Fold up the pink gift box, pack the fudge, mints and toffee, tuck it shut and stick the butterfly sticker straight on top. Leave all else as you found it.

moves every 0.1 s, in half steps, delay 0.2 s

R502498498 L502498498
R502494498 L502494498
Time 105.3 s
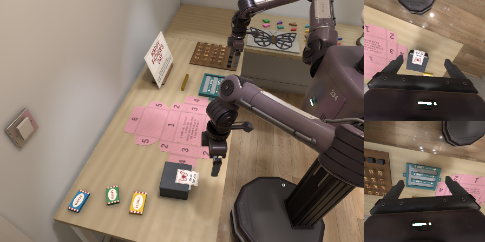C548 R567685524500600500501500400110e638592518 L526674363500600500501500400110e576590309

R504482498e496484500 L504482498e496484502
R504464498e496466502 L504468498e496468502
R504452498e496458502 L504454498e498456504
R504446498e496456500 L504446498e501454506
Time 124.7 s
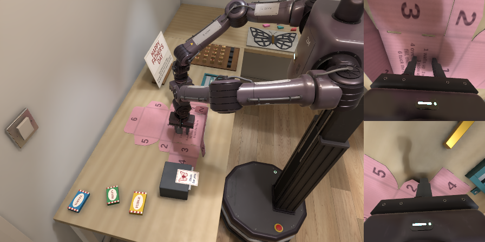C548 R500730495501600501588499548000e559617513 L502734441503599517402500519040e531619379

R503520524
R503538522
R501540506
R501524492
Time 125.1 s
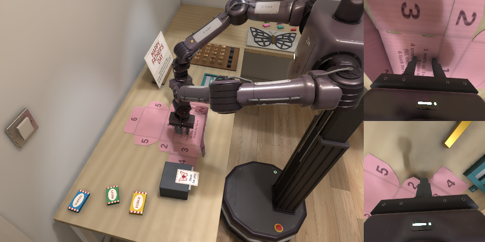C548 R500730497500600500588500548000e559619513 L502734441503599517402500519040e531619379

R498504486
R499484488
R499470490
R496462480
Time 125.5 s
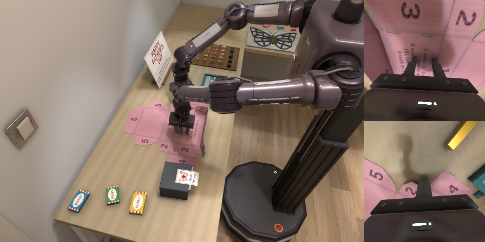C548 R500733496500600500588500548000e559620512 L502734441503599517402500519040e531619379

R495462470
R491466457
R490472445
R488486435e485494459
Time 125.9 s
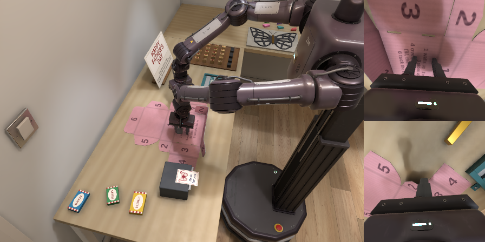C548 R499725491500600500588500548000e558616512 L502734441503599517402500519040e531619379

R487498443
R490508451
R493518459
R494526466
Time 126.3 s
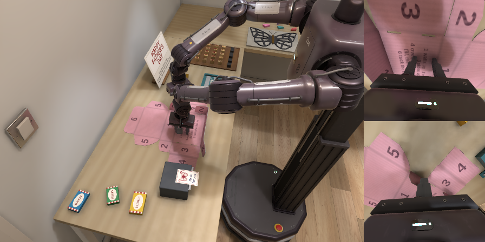C548 R496723479500600500588500548000e555616503 L502734441503599517402500519040e531619379

R495532472
R496536482
R499534490
R500524498
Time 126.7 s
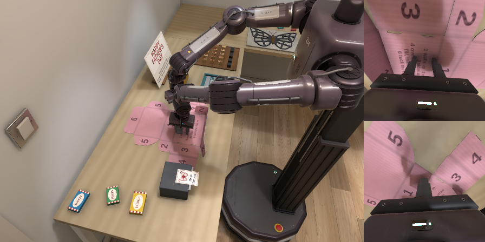C548 R495730471500600500588500548000e554622494 L502734441503599517402500519040e531619379

R500514502
R500512502
R502508504
R503486510
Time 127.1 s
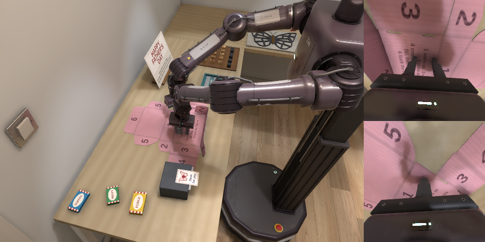C548 R495733471500600500588500548000e555624492 L502734441503599517402499519040e531619379

R504462520
R506450536
R512458551
R523484574
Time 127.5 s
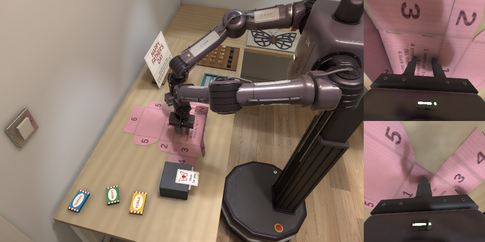C548 R495728473500600500588500548000e555618500 L502734441503598517402500519040e531619379

R533510593
R548522597e531490575
R557522592
R558520586
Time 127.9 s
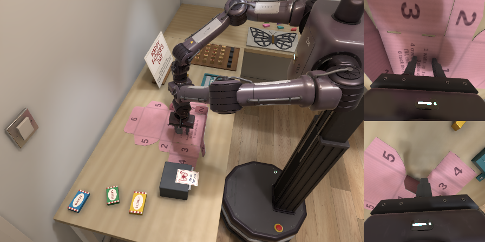C548 R501726491500600500588500548000e560615516 L502734441503599517402500519040e531619379

R555522578
R543522555
R526522533
R512520515
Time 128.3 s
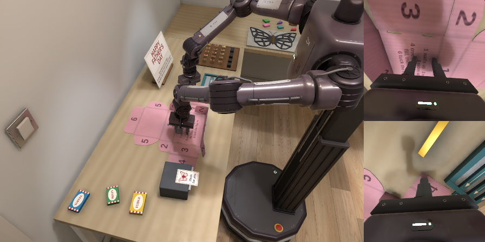C548 R513730509500600500588500548000e569614530 L502734441503599517402500519040e531619379

R502518504
R500512498
R500504498
hold
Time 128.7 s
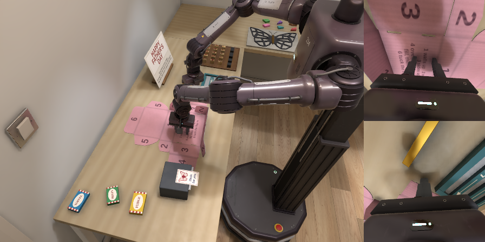C548 R516735512500600500588500548000e569616530 L502734441503599517402500519040e531619379

hold
R497502492
R495500489500498500500
R494498487
hold
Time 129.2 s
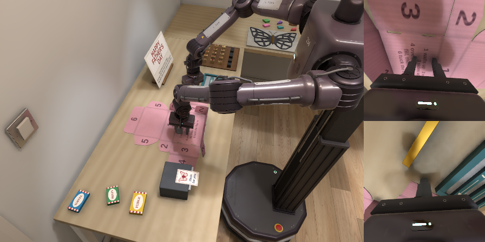C548 R515735512500600500588500548000e569616530 L502734441503599517402500519040e531619379

R497492492
R497486492
R497478490
R497470488
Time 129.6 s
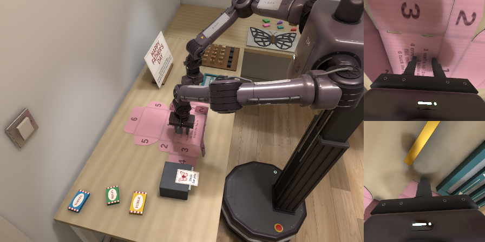C548 R515734511500600501587500549000e569615530 L502734441503599516402500519040e531619379

R496466482
R494468481
R496480484
hold
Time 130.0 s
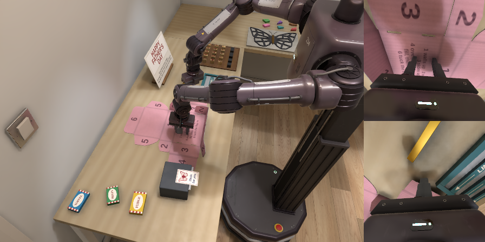C548 R515728510500600501587500549000e569612531 L502734441503599516402500519040e531619379

R497498492
hold
R498502496
R501514512
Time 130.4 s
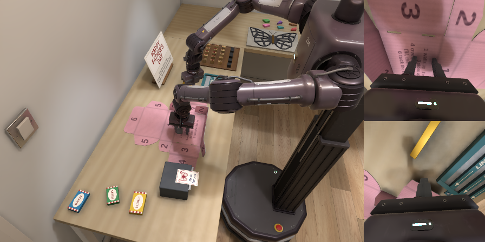C548 R515726509500600501587500549000e569611531 L502734441503599517402500519040e531619379

R503528526
R502540520e495516491
R501540506e488524483
R499524492e492518487
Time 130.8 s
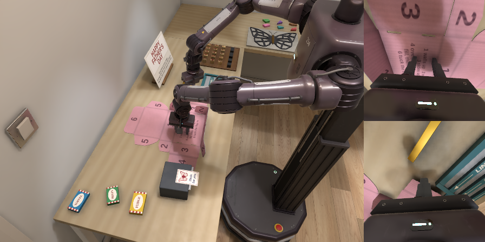C548 R515730512500600500587500549000e569614531 L502734441503599517402500519040e531619379

R498506486
R497496488
R497492492498500500500
R497482490484500504500
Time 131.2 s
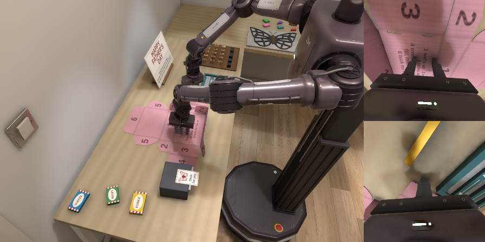C548 R515734511500600500587500549000e568616530 L502734441503599517402500519040e531619379

R496472486470500505500
R495468478464500506500
R492468469463500508500
R490472453467500508500
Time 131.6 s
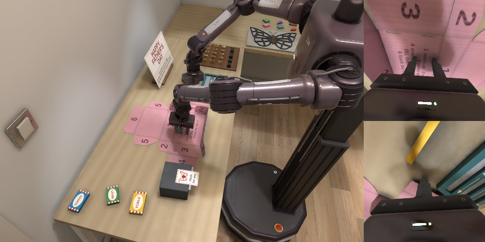C548 R515730510498599486587509548000e574614536 L502734441503599517402500519040e531619379

R487480439472498505500
R490488449480498504500
R494490468486500504500
R498494486
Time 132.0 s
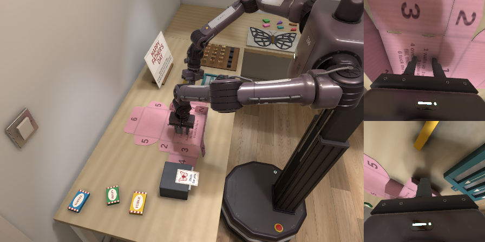C548 R513725500493593464586523545000e578615539 L502734441503599517402500519040e531619379

hold
hold
R499526490498500500500
R498546484
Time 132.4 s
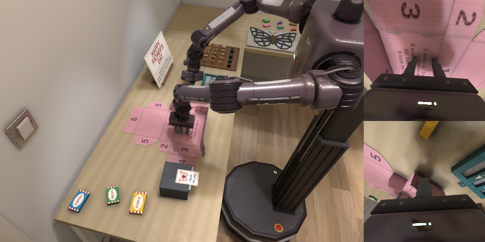C548 R513724498492592461586526543000e578616540 L502734441503599517402500519040e531619379

R498524484502500498500
R496486484510500497500
R496466480516500498500
R495462474518500498500e478470486
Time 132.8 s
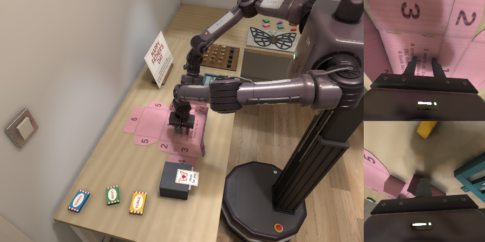C548 R512728495493592463586524544000e576618537 L502734441503599516402500519040e531619379

R492464469518500496500e473470477
R492466463518500496500e466474470
R492474463518500496500
R495476470516500496500
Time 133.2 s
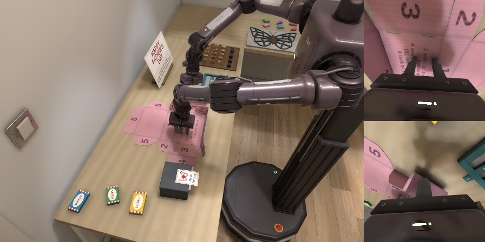C548 R511721490495596473587517546000e571612533 L502734441503599517402500519040e531619379

R503456494510500499500
R516434512
R530428501502504500500
R537440474502508496514
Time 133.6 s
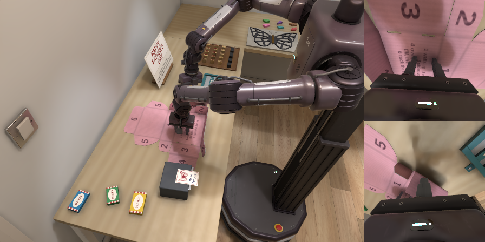C548 R512710487496598483587512548000e570606533 L502734441503599517402500519040e531619379

R534470448499522492500
R530498432499536490527 L505516495502500500485
R530516426499546488500 L507484489500500500500
R529522424499550488532e472524469 L510446481496500500470
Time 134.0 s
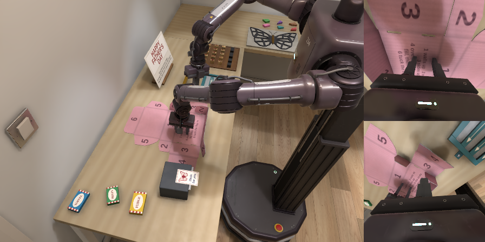C548 R520703477498599483594508533009e571604534 L502734441503598517402500519040e531619379

R531520422499550488500 L513418476496500502500
R531522424499548488510 L527420469495500505468
R527534438499538490500 L546444462493500507500e498454464
R517548456499528492500 L562468459491500509491
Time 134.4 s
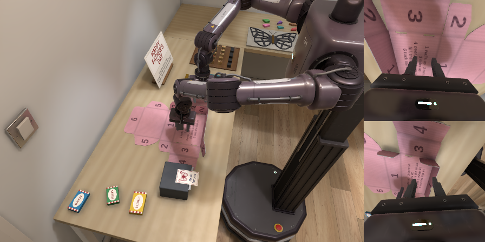C548 R525707463500598483600500500047e566610527 L504722437502599514402499519022e530608370

R509564477500516496500 L571484453489500509500
R503574492 L575490453487498510495
R502572500500502500500 L573496453485498512500e501490494
R502566502 L571506452483500510500e499496508
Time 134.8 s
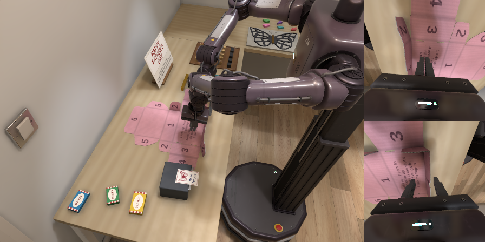C548 R528719454502598482598494482048e563619521 L518715428495600507402493519000e530603362

R502548502 L559524455479500508500e496512531
R502532500e501512492 L546542460479498507500e495530543
R502524502 L527556475484500504500e499558526
R500518500 L509558487492500503500e501560508
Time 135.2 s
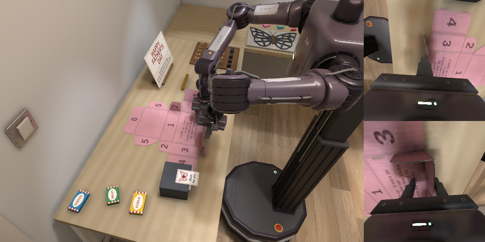C548 R528732454502598482598494481048e563625518 L532718418487599493403489519000e530604367

R500518500 L503548494
R502520500 L500532496
L498516500
L498504500
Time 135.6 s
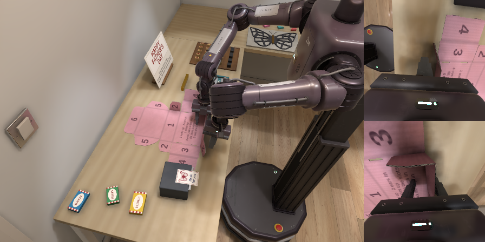C548 R528734454501598482598496481047e563625518 L534729415485598488403488520000e530614368

hold
hold
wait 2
L496500498
hold
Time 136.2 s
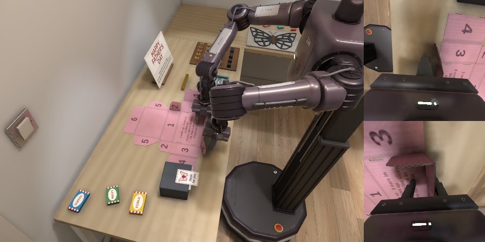C548 R528734454500599483598496481047e563625518 L534730415485598488403488520000e530614368

L498498500
hold
L500500500
L496502496502500500500
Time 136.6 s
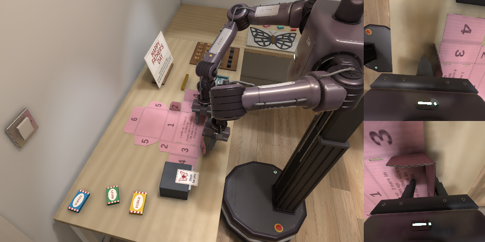C548 R528734454500599483598496481047e563625518 L534730415485598488403488520000e530614368

L479508478511500505500e507510443
L461512462521502508500e522520391
L454510465525502505500e529516386
L450502482524502499500e527502416
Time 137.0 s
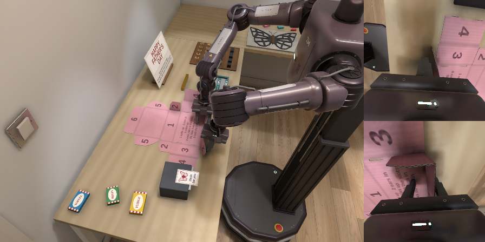C548 R528734454500598482598496481047e563625518 L529732411483598496403484519000e532616356

L452500500523502493500e518494450
L453500513521502490500
L458500523516502484500
L463498532512502481500
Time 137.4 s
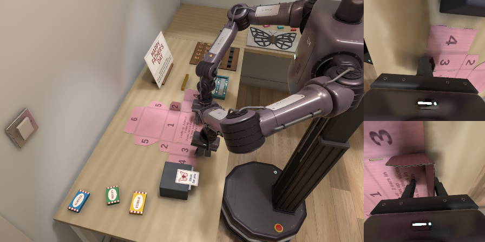C548 R528734454500599483598496481047e563625518 L519732410487598513403484518000e537616343

L473498543507502477500
L483500548501502476500
L496500549495502478500
L505500544490502481500
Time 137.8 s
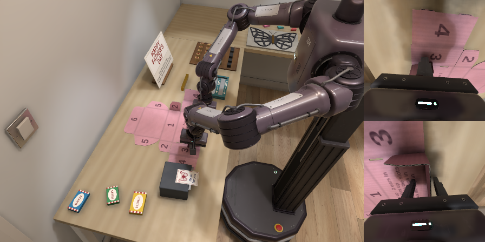C548 R528734454500599483598496481047e563625518 L512732418503598519402500519000e534618351

L515496539486502484500
L522496536484502486500
L530498529483502490500
L533498520483502496500
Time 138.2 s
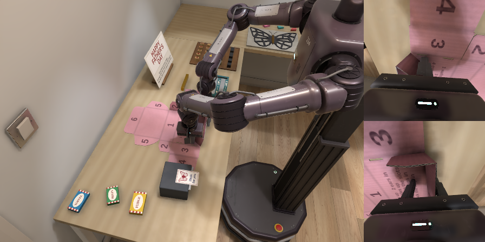C548 R528734454500599483598496481047e563625518 L515732427517598509403515519000e531620367

L525500511488502499500
L519500504490500499500
L514500500492500499500
L510500501496500500500
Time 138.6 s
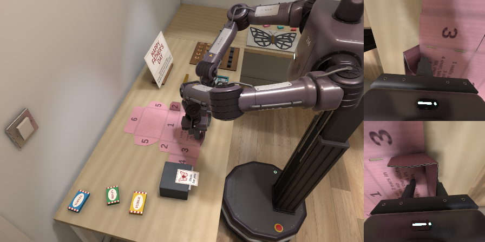C548 R528734454500598483598496481047e563625518 L521731430519598499404519519000e531620375

L508502501
L504502500
L485502494510500499500e498494484
L466502486518500500500
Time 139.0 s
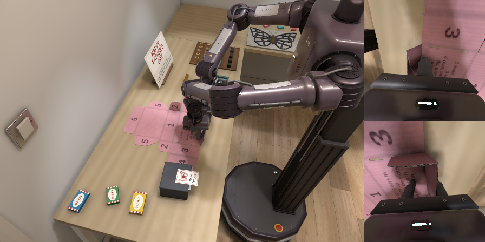C548 R528734454500599483598496481047e563625518 L522731430518598497403518518000e531620376

L459502473523498505500
L463504462523498511500
L475504457520498516500
L483500456514500518500
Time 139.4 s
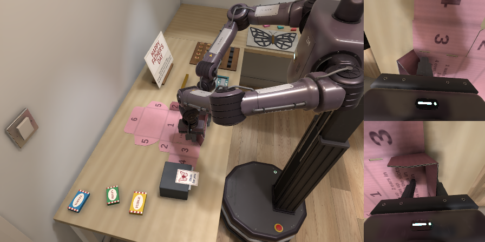C548 R528734454500598483598496481047e563625518 L514732425514598512403511520000e532619363

L470492463502518518500
L450486470491536513500
L437488475489544509500
L433494474489546509500
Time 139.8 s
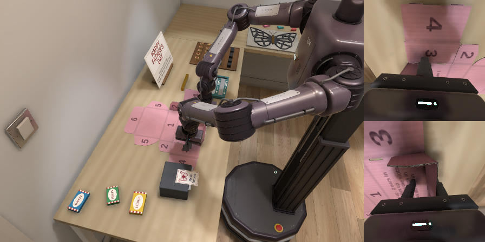C548 R528734454500599483598496481047e563625518 L505730416503599513407498537000e533616355

L430500472489546507500
L430504472489546505500e495510545
L435506475491542505500e498522538
L445510478492536503500e500526538
